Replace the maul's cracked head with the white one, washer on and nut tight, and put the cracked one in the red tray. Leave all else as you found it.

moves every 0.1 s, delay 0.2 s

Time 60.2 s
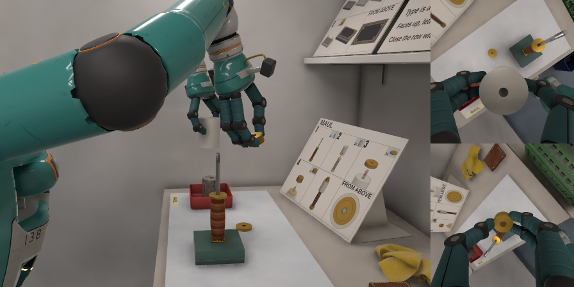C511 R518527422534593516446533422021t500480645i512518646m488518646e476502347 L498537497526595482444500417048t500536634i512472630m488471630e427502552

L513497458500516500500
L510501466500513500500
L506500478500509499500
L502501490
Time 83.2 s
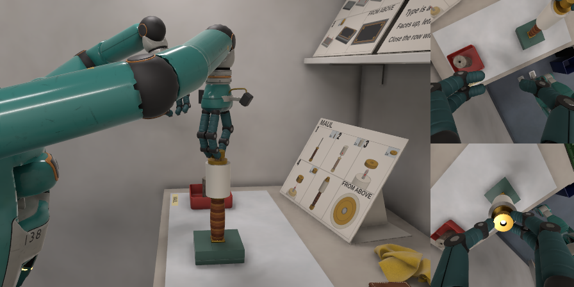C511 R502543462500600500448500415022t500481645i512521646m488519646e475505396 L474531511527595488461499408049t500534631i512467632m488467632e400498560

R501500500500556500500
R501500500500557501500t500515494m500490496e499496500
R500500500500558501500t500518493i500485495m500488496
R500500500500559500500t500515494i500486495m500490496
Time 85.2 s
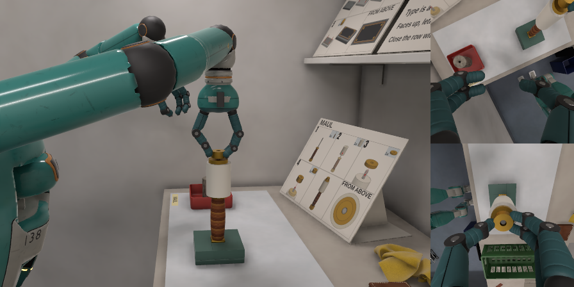C511 R502543462500600500599500489021t500481645i512520646m488518646e474500394 L474531511527595488461499408049t500534631i512467632m488467632e400498560

R500500500500558500500
R500500500500559500500t500516494i500487495m500490496
R499500501499558500500t500505498i500495499m500496499
R499500501499549500500t500499500i500501500m500501500e497495501
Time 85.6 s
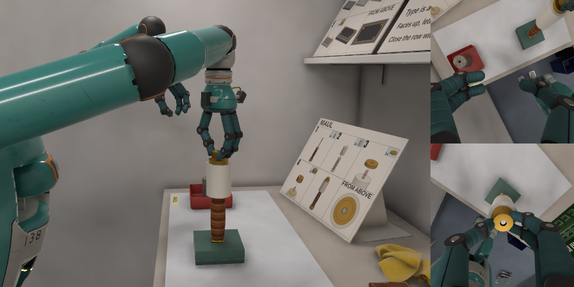C511 R502543462500600500563500423021t500481645i512520646m488518646e473498394 L474531511527595488461499408049t500534631i512467632m488467632e400498560

R500500500500509500500t500498500i500502500m500502500
R501500500501466500500t500497500i500503500m500503500
R501500500501446500500t500497500i500503500m500504500
R500500500500442500500e500501500
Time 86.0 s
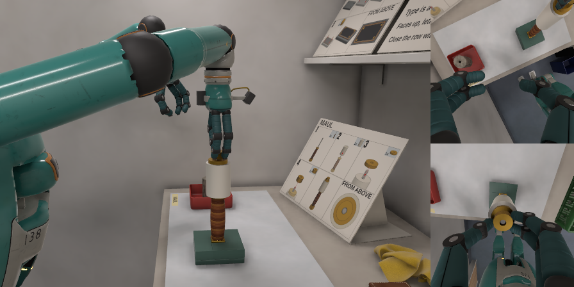C511 R501543462500600500531500405026t500478645i512522647m488520646e473497394 L474530511528595488461499408049t500534631i512467632m488467632e400498560

R500500499500442500500
R500499500500442500500t500499500m500502500
R501499500500441500500t500499500
R501500500501441500500t500499500
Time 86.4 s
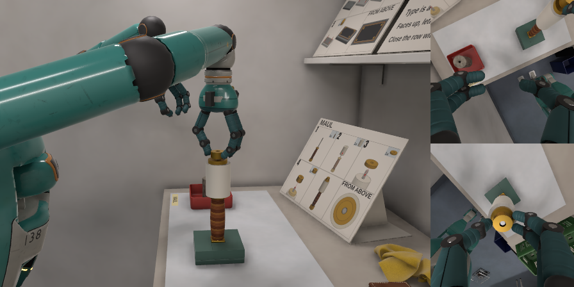C511 R502543462500600500592500462031t500475645i512525647m488523646e473499394 L474531511527595488461499408049t500534631i512467632m488467632e400498560

R500500499501442500500e502502499
R500500500500442500500m500501500
R500500500500442500500
R500500500500441500500e500502501
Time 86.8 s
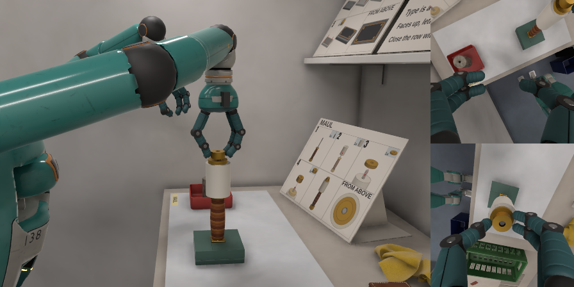C511 R502543462500600500583500556033t500474645i512525647m488524646e474501394 L474531511527595488461499408049t500534631i512467632m488467632e400498560

R500500500501442500500
R501500501501441500500
R501501500500441500500e500502502
R500500501500442500500
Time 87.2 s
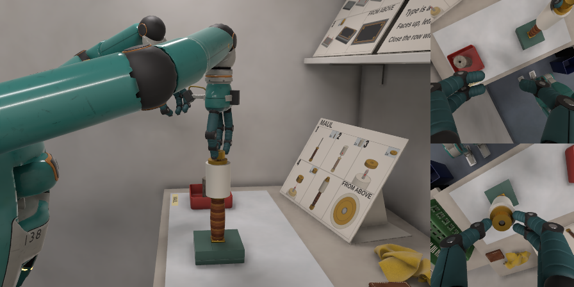C511 R502543462500600500520500598033t500474645i512525647m488525646e474502394 L474530511528595488461499408049t500534631i512467632m488467632e400498560

R500500501500443500500
R499500501501442500500
R500500500501442500500e500499498
R500500499500442499500
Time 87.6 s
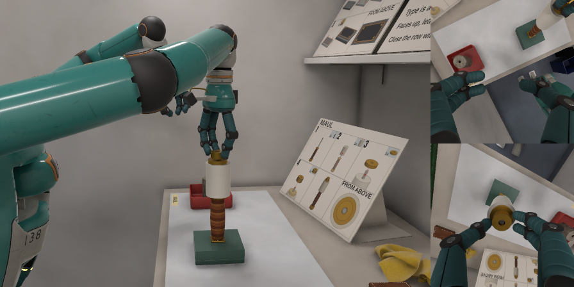C511 R502543462499600500429499571033t500474645i512525647m488525646e474504395 L474531511527595488461499408049t500534631i512467632m488467632e400498560

R500499500500442499500
R499500501500441500500
R500500500500442500500
R500500500501441500500t500502500i500498500m500498500e501501500
